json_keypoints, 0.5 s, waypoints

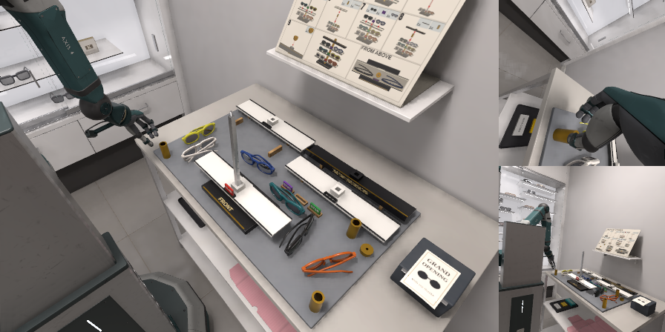R 211 -383 94, -29 -29 -91, 80 -59 -7, 32, tips 15 24 124, 21 70 126, 4 71 125. Base. Camera -583 -163 712, 55 -44 -71, -65 -76 -3
{"arm": {"points": [246.0, -347.6, 203.5, 190.0, -367.3, 96.1, 231.6, -398.1, 92.5], "thumb": [15.0, 23.6, 124.3], "index": [21.5, 70.2, 125.5], "middle": [4.4, 70.8, 125.4]}, "base": [0.0, 0.0, 0.000]}

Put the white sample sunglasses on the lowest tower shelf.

{"arm": {"points": [212.4, -408.7, 202.5, 133.7, -445.0, 117.4, 164.8, -450.3, 98.9], "thumb": [15.1, 29.1, 124.2], "index": [21.4, 63.6, 125.3], "middle": [4.4, 65.3, 125.4]}}
